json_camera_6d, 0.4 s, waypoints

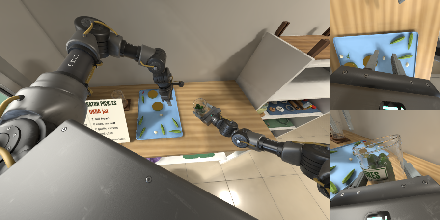R 228 -13 727, -52 -53 67, 74 -67 5, 83. L 35 -55 699, 24 52 82, -20 85 -48, 36. Base. Head 26 53. Camera 719, 0 -59 -80
{"right": {"position": [0.228, -0.013, 0.727], "rotation": [-0.422, -0.520, -0.742, 0.739, -0.672, 0.050], "gripper": 0.083}, "left": {"position": [0.035, -0.055, 0.699], "rotation": [0.950, 0.045, -0.309, -0.198, 0.852, -0.484], "gripper": 0.036}, "base": [0.000, 0.000, 0.000], "head": [0.449, 0.934]}

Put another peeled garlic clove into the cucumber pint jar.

{"right": {"position": [0.228, -0.013, 0.727], "rotation": [-0.422, -0.519, -0.743, 0.739, -0.672, 0.050], "gripper": 0.070}, "left": {"position": [-0.027, -0.015, 0.779], "rotation": [0.999, -0.003, -0.033, -0.017, 0.809, -0.587], "gripper": 0.036}, "base": [0.000, 0.000, 0.000], "head": [0.448, 0.933]}
